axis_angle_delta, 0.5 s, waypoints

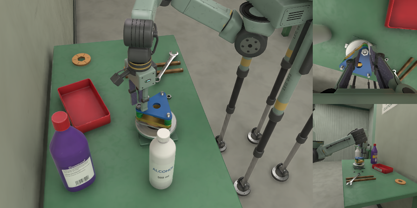R 683 151 143, 0 0 -100, 25 -97 0, 27. Base. Camera 847 765 816, -22 -64 -73, -95 31 2

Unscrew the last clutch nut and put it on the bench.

position: 0.2 0.5 0.0; rotation: 0.00 0.00 -1.00 61.2
base: 0.0 0.0 0.0
